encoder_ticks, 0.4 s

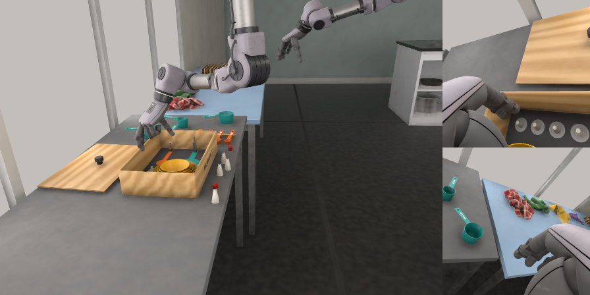R joints -48 60 136 5 -48 57, 310 -367 340, 0 0 -100, 100 0 0, 96, tips 15 -12 123, 26 105 124, 5 106 125, -16 106 122, -40 102 103. L joints -16 2 97 -24 -78 85, 307 353 153, -3 -19 -98, -17 -97 19, 96, tips 15 13 123, 26 -102 126, 5 -106 125, -11 -40 66, -27 -38 60. Torso joints 789. Base. Camera -680 900 573, 70 -60 -38, -66 -75 -4
1498,2736,3591,2110,1501,2694,96,15,-12,123,26,105,124,5,106,125,-16,106,122,-40,102,103,1869,2069,3155,1772,1159,3018,96,15,13,123,26,-102,126,5,-106,125,-11,-40,66,-27,-38,60,789,0,0,2048

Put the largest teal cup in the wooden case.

1495,2744,3590,2106,1505,2704,96,15,-12,123,26,105,124,5,106,125,-16,106,122,-40,102,103,1870,2068,3154,1771,1160,3018,96,16,12,123,26,-106,124,5,-107,125,-12,-40,65,-27,-38,59,789,42,-35,2048
